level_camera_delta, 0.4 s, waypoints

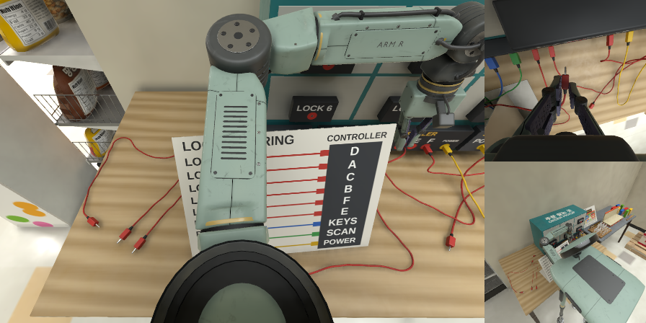R 396 403 367, 17 99 -2, 97 -17 -17, 12. Base. Head 0 53. Camera 561, 0 80 60, 100 0 0

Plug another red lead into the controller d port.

R568560514527477515488 B500500500
